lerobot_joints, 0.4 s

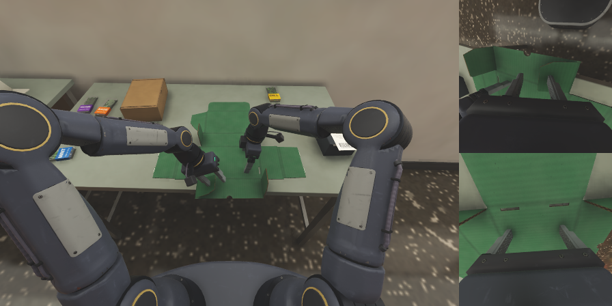R joints 1 52 23 81 -34 57 -56, 542 -65 816, 0 17 -99, -100 -1 0, 100. L joints -3 31 12 111 -2 37 15, 421 51 851, 0 -42 -91, -1 91 -42, 50. Torso joints 433. Base. Head 0 50. Camera 48 0 1443, 64 0 -77, 0 -100 0
{"right_j1.pos": 1.2, "right_j2.pos": 51.9, "right_j3.pos": 22.9, "right_j4.pos": 81.1, "right_j5.pos": -33.7, "right_j6.pos": 57.0, "right_j7.pos": -56.1, "right_grip.pos": 91, "left_j1.pos": -2.8, "left_j2.pos": 31.4, "left_j3.pos": 11.7, "left_j4.pos": 110.7, "left_j5.pos": -2.0, "left_j6.pos": 37.1, "left_j7.pos": 14.7, "left_grip.pos": 46, "t1.pos": 433.1, "forward.pos": 0.0, "left.pos": 0.0, "turn_left.pos": 0.0, "pan.pos": 0.1, "tilt.pos": 50.0}

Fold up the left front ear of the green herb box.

{"right_j1.pos": 1.4, "right_j2.pos": 52.6, "right_j3.pos": 22.5, "right_j4.pos": 81.8, "right_j5.pos": -34.1, "right_j6.pos": 55.4, "right_j7.pos": -55.7, "right_grip.pos": 91, "left_j1.pos": -3.2, "left_j2.pos": 33.6, "left_j3.pos": 11.4, "left_j4.pos": 110.9, "left_j5.pos": -2.3, "left_j6.pos": 34.7, "left_j7.pos": 14.9, "left_grip.pos": 46, "t1.pos": 432.2, "forward.pos": 0.1, "left.pos": 0.1, "turn_left.pos": 0.0, "pan.pos": 0.1, "tilt.pos": 50.0}
